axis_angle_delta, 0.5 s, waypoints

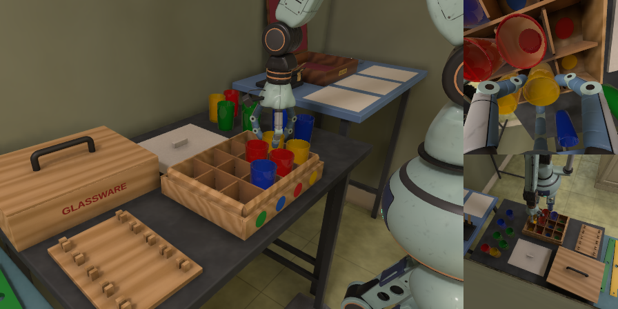R 371 -33 97, 0 0 -100, 50 -87 0, 51, tips 0 -32 146, 29 17 146, -30 17 146. Base. Camera 91 768 482, 40 -79 -46, -89 -46 3

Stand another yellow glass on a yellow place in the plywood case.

position: 0.0 0.0 -0.1; gripper: 6.7; thumb: 0.0 -1.1 0.0; index: 0.8 0.5 0.0; middle: -0.9 0.5 0.0
base: 0.0 0.0 0.0
